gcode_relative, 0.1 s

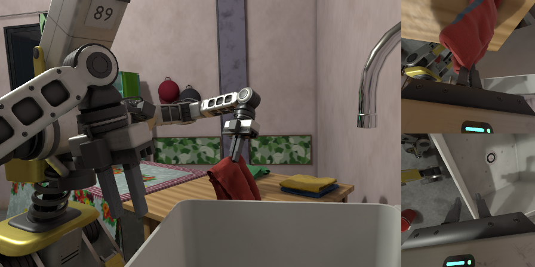R 361 -227 236, 14 10 -98, 99 1 15, 34. L 340 344 197, -12 -49 -86, 93 -37 8, 5. Base. Camera 654 -608 400, -40 91 -12, 91 40 -5

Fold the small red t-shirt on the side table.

T2 G91 G1 X-7.8 Y3.0 Z-6.8 A-0.2 B-0.6 C0.0 S1.7
